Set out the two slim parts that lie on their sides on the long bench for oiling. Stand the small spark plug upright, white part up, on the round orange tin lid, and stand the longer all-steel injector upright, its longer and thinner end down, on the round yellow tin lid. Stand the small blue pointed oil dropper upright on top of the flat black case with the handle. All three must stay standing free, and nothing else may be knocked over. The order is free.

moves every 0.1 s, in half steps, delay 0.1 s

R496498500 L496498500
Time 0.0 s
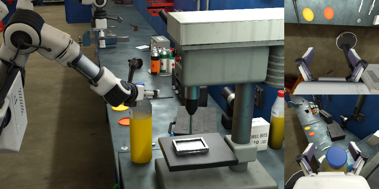C522 R498622560537533586592498461096e419553497 L447616700500600500515500401096e370551685

hold
hold
R498490498e506494502 L498490498e506494499
R498476498e506480502 L496476498e506478499
R496458498e504464502 L496458498e506462499
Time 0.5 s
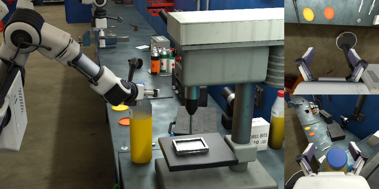C522 R498620560537534586592498461096e419551498 L447613700500600500515500401096e370550685

R496448498e502456502 L496448498e506454497
R496444498e502454502 L496444498e508454497
R498452498e504458504 L498450498e508456497
R498462498e510460503 L500462498e508458501
R498482498e512476503 L498482498e508474503
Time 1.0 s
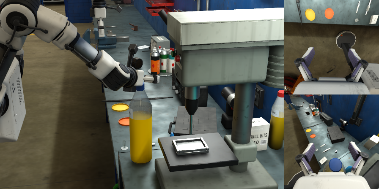C522 R498608560537534586592498461096e418540497 L447601700500600500515500401096e370538685

R498494500
hold
L498496500
hold
hold
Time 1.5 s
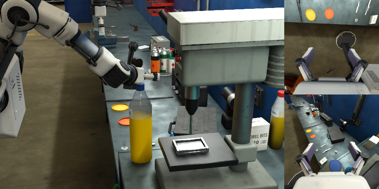C522 R498608560537534586592498461096e419538498 L447601701500600500515500401096e370536685

R496494502500508504462
R497488508497518512500
R499482516493532517500
R504480522488542521500
R524476530479552514500
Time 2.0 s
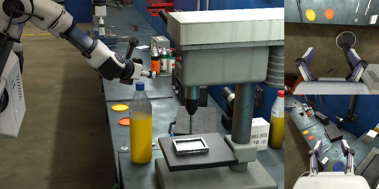C522 R499604564552544573579506439058e411532509 L447600700500600500515500401096e370536685

R549474536469556505500
R583482543470554496500
R611494541479552492500
R622520524494552496500
R626544503508558501500
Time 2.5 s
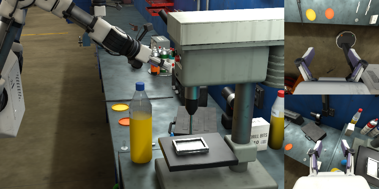C522 R524605573578554533543494410058e411536543 L447601701500600500515500401096e370536685

R618576476519566508500
R606596461523570514500
R574590456521564518500
R543572461515558515500
R517562459513558515500
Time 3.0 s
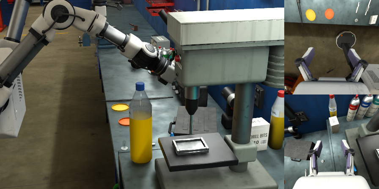C522 R545627564578563498488512401058e433553549 L447601701500600500515500401096e369536685

R502564454511564517500
R488562449508566519500
R476556450506568519500
R462542453504570518500
R447530459503570516500
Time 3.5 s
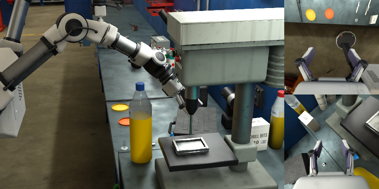C522 R541639554558574466439513422058e440564553 L447601701500600500515500401096e370536685

R435526466499570514500
R430526472495568514500 L494498498
R427530480493566513500
R435536487493558511500
R452536492495540508500
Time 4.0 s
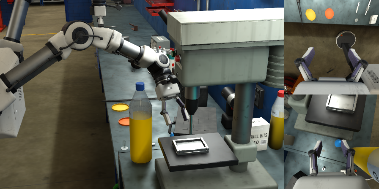C522 R523648549520577439404502472058e443572557 L447601701500600500515500401096e369536685

R472534496498522506500
R486522497
R494510498
hold
hold
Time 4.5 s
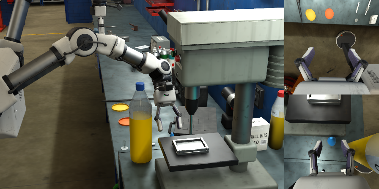C522 R521652549514577438403500478058e445576558 L447601701500600500515500401096e369536685

hold
hold
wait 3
R495498494
hold
R494498496
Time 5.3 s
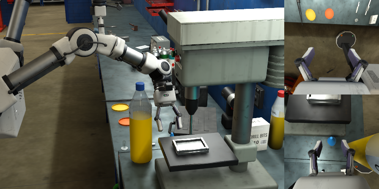C522 R520652548514577438403500478058e445575558 L447601701500600500515500401096e369536685

hold
hold
hold
R499506494
R499516490498500500500
R499530486496500500500
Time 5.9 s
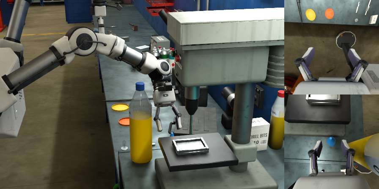C522 R520653548514577437403500478058e445576558 L447601701500600500515500401096e369536685

R499542484496500498500
R501552482496500498500
R500556480
R501552482498500500500
R499542486
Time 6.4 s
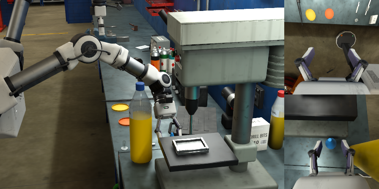C522 R521665544515575435402500478058e449584557 L447601701500600500515500401096e369536685

R499528492
R497518494
R496508496
R498504496
R498500498
